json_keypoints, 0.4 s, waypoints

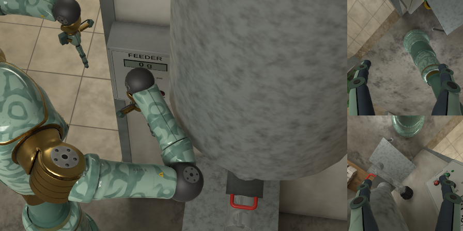R 298 -56 1302, 0 0 -100, 0 100 0, 83, tips 0 -50 96, 0 49 97. L 279 224 1297, 0 0 -100, 0 -100 0, 83, tips 0 50 96, 0 -49 97. Camera -96 -676 2573, 32 40 -86, 79 -61 1
{"right": {"points": [298.2, -55.9, 1421.6, 298.0, -107.7, 1301.6, 297.9, -4.5, 1301.5], "thumb": [0.0, -49.5, 96.4], "index": [0.0, 49.0, 96.9]}, "left": {"points": [279.3, 224.5, 1416.7, 279.1, 172.7, 1296.8, 279.1, 275.9, 1296.6], "thumb": [0.0, 49.7, 96.4], "index": [0.0, -49.4, 96.7]}}

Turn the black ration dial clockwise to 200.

{"right": {"points": [297.8, -55.9, 1416.8, 297.6, -107.6, 1296.8, 297.6, -4.4, 1296.7]}, "left": {"points": [278.9, 224.7, 1413.0, 278.8, 172.9, 1293.1, 278.8, 276.1, 1293.0]}}
